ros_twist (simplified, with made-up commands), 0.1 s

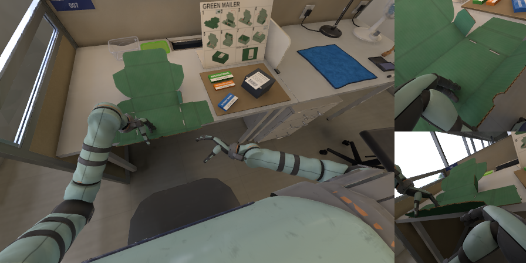R 310 -114 27, -4 93 -37, 100 5 0, 81, tips 13 -10 103, 18 89 104, 4 90 106. L 429 78 31, -43 -27 -86, -90 24 37, 73, tips 13 7 104, 18 -88 105, 1 -71 106. Base. Head -16 53. Camera 147 -22 553, 42 -17 -89, -28 -96 5

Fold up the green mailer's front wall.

right_twist: {linear: {x: 0.000, y: 0.000, z: 0.000}, angular: {x: 0.00, y: 0.00, z: 0.00}}
right_gripper: {position: 0.081}
right_thumb: {thumb_x: 0.000, thumb_y: 0.000, thumb_z: 0.000}
right_index: {index_x: 0.000, index_y: 0.000, index_z: 0.000}
right_middle: {middle_x: 0.000, middle_y: 0.000, middle_z: 0.000}
left_twist: {linear: {x: 0.000, y: 0.000, z: 0.000}, angular: {x: 0.00, y: 0.00, z: 0.00}}
left_gripper: {position: 0.058}
left_thumb: {thumb_x: 0.000, thumb_y: 0.000, thumb_z: 0.000}
left_index: {index_x: 0.000, index_y: 0.000, index_z: 0.000}
left_middle: {middle_x: 0.000, middle_y: -0.036, middle_z: 0.000}
cmd_vel: {linear: {x: 0.000, y: 0.000}, angular: {z: 0.00}}
head: {pan: 0.00, tilt: 0.00}
